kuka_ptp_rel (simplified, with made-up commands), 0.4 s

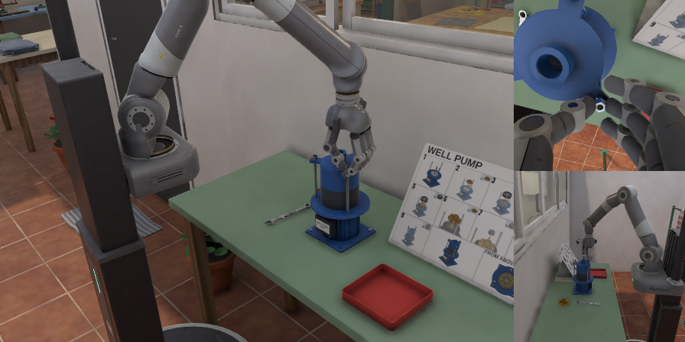R joints 28 26 -8 107 -10 55 16, 485 -296 262, 0 0 -100, 36 -93 0, 9, tips 0 -16 175, 30 14 177, 0 16 178, -30 13 177. Torso joints 839. Camera -330 -1245 891, 44 78 -45, 85 -53 -8

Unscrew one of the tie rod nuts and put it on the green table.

PTP_REL {A1 8.05, A2 -0.04, A3 9.75, A4 -0.16, A5 -5.63, A6 0.18, A7 -42.98}
GRIP(0.0)
SET_index({index_x 0.0, index_y -1.4, index_z -0.5})
SET_middle({middle_x 0.0, middle_y -1.0, middle_z -0.4})
SET_ring({ring_x 0.0, ring_y -1.0, ring_z -0.5})
